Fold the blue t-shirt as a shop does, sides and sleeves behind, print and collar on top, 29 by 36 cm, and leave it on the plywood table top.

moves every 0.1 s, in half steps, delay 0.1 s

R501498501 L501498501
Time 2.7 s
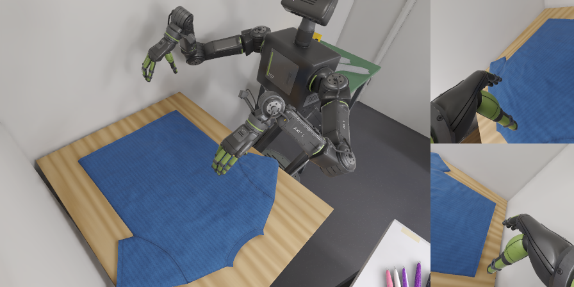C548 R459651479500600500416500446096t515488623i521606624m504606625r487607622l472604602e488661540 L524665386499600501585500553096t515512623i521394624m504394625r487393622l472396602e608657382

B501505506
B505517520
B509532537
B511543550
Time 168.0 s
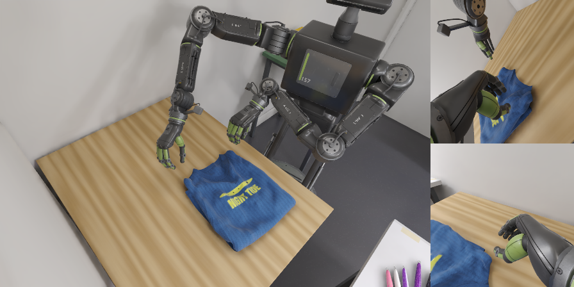C548 R482685395527588462430491429027t515526624i521568625m504568625r487568622l472570609e496604495 L535686431500597474590512543027t515475624i521433626m504432625r488431621l473429609e607660397

R510460507516498520500e508472503 L500456489515500505500e501464475
R507470504511498514500 L502466493511500503500e500476483
Le497486494
R503498503501500501500 L503498500
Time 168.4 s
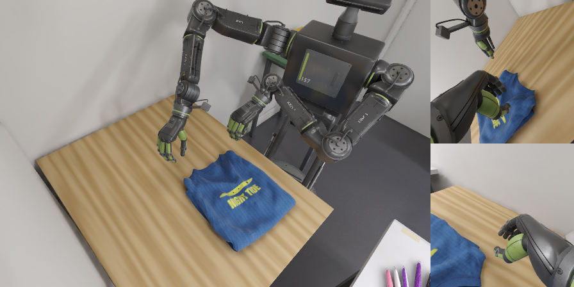C548 R482678397517594471433490427027t515526624i521568625m504568625r487568622l472570609e497599496 L535678429497599483589510544027t515475624i521433626m504432625r488431621l473429609e607655392

hold
hold
hold
hold
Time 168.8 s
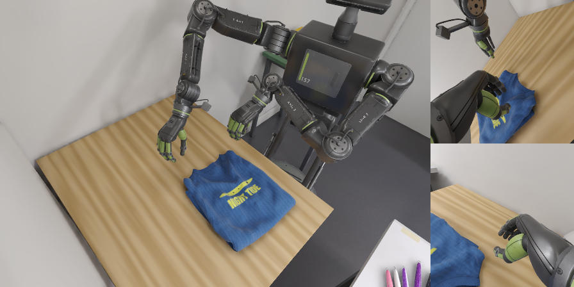C548 R482678398516595472433490427027t515526624i521568625m504568625r487568622l472570609e497599496 L535678429497599483589510544027t515475624i521433626m504432625r488431621l473429609e607654392

R504498499
R504498499
L503498500
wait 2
R503490509501500501500t500489500i500510500m500510500r500511500l500511500 L509490492501498501500t500510500i500490500m500490500r500490500l500490500e503486489
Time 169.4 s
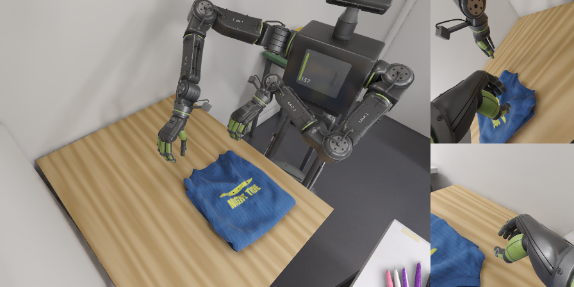C548 R482678397516595472433490427027t515526624i521568625m504568625r487568622l472570609e497599496 L535678429497599483589510544027t515475624i521433626m504432625r488431621l473429609e607654392

R501482518501500504500t500477500i500522500m500518500r500521500l500519500e498498521 L515480483501498504500t500522501i500478500m500482501r500478500l500478499e508472473
R498474524503500506500t500468500i500531500m501527501r500531500l499525497e496504534 L520474478500498506500t500532500i500468500m500474501r500474502l498472495e512462466
R496472528505500506500t500473499i500528499m501525501r500528499l500521494e495506538 L522472477500496506500t500526499i500472498m500471500r500474501l500478493e517462465
R495468532504498507500t500482498m500520499e497504541 L523468472501496507500t500518498i500484498m500479499r500482499l500490495e522472468
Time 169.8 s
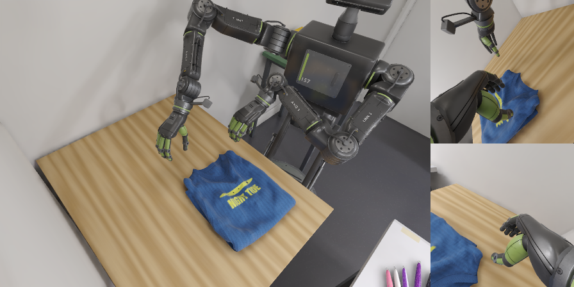C548 R481676400514595473433489426067t515505625i521589626m504586626r487588623l472590609e497599500 L537675426495599484588512545067t515495625i521411627m504415626r488412622l472408608e609649387

R495466535504498507500r500508499l500508496e497508544 L525466468503496506500i500494498l500493496e526484470
R495464535505500509500e499512545 L527464464501496507500e531488471
R495462538505498509500m500502500e499512545 L528460463503496509500e534476466
R493462539505498509500l500502499e501514545 L529462464503496509500i500497499e535464464
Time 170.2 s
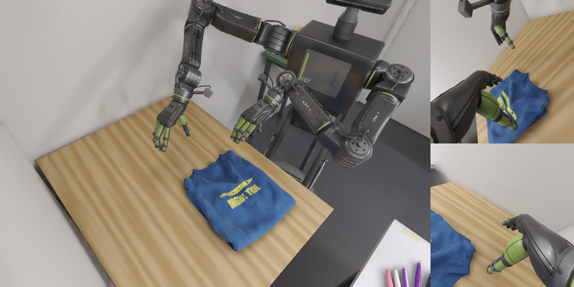C548 R479668408508597477434488426096t515487623i521604625m504606625r487607621l472603603e496601510 L541668419491598485586516548096t515512623i521397625m504394626r488394622l472398604e615644380

R495462538505500509500e502516542 L528462465501496507500e535466467
R495462535505500509500e502516537 L526464467501496507500e535464470
R493466534505498509500e502518534 L526464467501496507500e538462470
R495470532505498506500e503518530 L525468468501496507500e536472477
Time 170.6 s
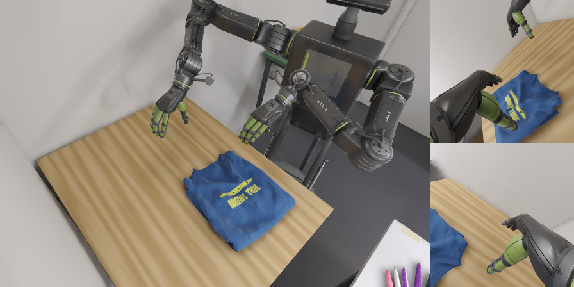C548 R477660416502598480436486425096t515487623i521604625m504607625r487607621l472605602e497604520 L547661411485598486584520551096t515512623i521396625m504394625r488394621l472397603e623637373

R495470530505500506500e502518526 L522470474501498507500
R498474524503500506500e502514520 L519474479501498504500
R499480520501498504500e504508519 L516480482501498504500
R500486511e501506507 L510488488
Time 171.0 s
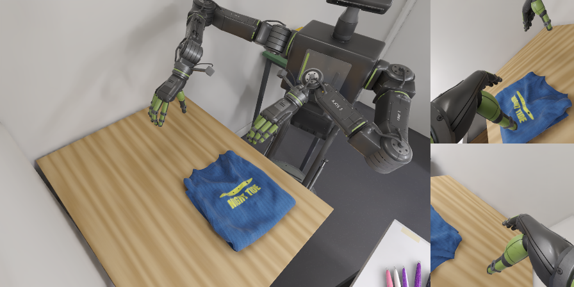C548 R475655423497599483437485424096t515487623i521604625m504607625r487607621l472605602e498608526 L551654405481597487582523553096t515512623i521395625m504394625r488394621l472397603e630632368

R501494504501500501500
hold
hold
hold
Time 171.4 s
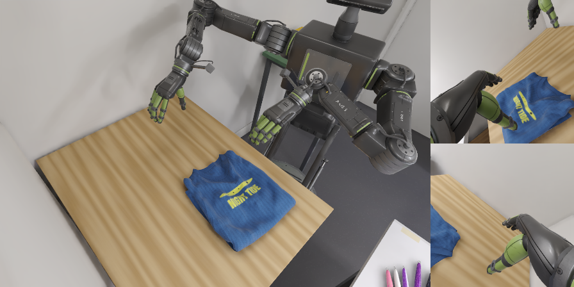C548 R474653424496599484437485423096t515487623i521604625m504607625r487607621l472605602e498608528 L552653404480597487581524553096t515512623i521395625m504394625r488394621l472397603e632632368

hold
hold
hold
R503496500
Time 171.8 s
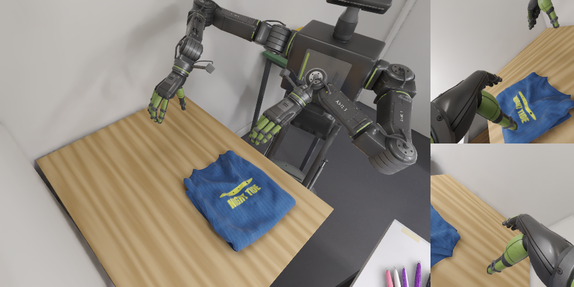C548 R474653424496599484437485423096t515487623i521604625m504607625r487607621l472605602e498608528 L552653404480597487581524553096t515512623i521395625m504394625r488394621l472397603e632632368

hold
hold
hold
